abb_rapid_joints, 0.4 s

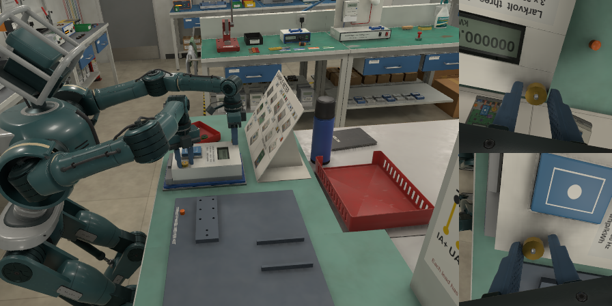R joints 109 15 -101 96 -72 82 150, 421 -1 92, 0 0 -100, 95 31 0, 31. L joints 100 11 -99 46 101 -91 -153, 615 115 94, 1 0 -100, 12 99 0, 31. Torso joints 266. Base. Camera 418 -1020 710, 13 85 -51, 98 -18 -5
T_ROB_R: MoveAbsJ [108.9,14.7,-101.4,95.7,-72.4,82.1,149.8], vmax, fine, tool0;
T_ROB_R: g_MoveTo 31.4;
T_ROB_L: MoveAbsJ [99.6,11.0,-98.7,45.9,101.4,-91.2,-152.6], vmax, fine, tool0;
T_ROB_L: g_MoveTo 31.3;
Set_torso [265.5];
Set_base [0.0,0.0,0.0];

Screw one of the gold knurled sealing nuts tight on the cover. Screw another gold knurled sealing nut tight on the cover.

T_ROB_R: MoveAbsJ [108.1,14.9,-100.4,95.9,-73.3,82.9,138.8], vmax, fine, tool0;
T_ROB_R: g_MoveTo 31.3;
T_ROB_L: MoveAbsJ [99.5,11.2,-98.6,46.3,101.0,-91.1,-141.1], vmax, fine, tool0;
